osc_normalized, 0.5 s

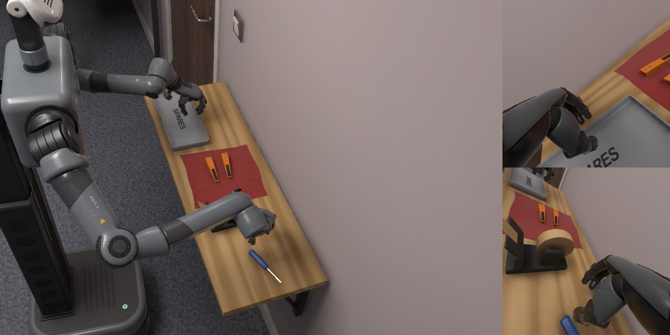R 593 -317 923, 1 0 -100, 64 77 0, 44, tips 17 17 123, 26 77 125, 6 77 124, -13 41 67. L 490 251 934, 0 0 -100, -100 -9 0, 32, tips 17 -22 123, 26 -71 125, 6 -71 125, -13 -40 66. Base. Camera 254 -1188 2254, 22 63 -74, 97 -24 7

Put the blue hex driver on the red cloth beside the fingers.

[0.001, -0.016, -0.006, 0.001, 0.004, 0.569, 0.08, 0.000, 0.000, 0.000, 0.000, 0.000, 0.000, 0.000, 0.000, 0.000, 0.000, 0.000, 0.000, 0.000, 0.000, 0.000, 0.000, 0.000, 0.000, 0.33, 0.000, 0.000, 0.000, 0.000, 0.000, 0.000, 0.000, 0.000, 0.000, 0.000, 0.000, 0.000, 0.000, 0.000, 0.000]
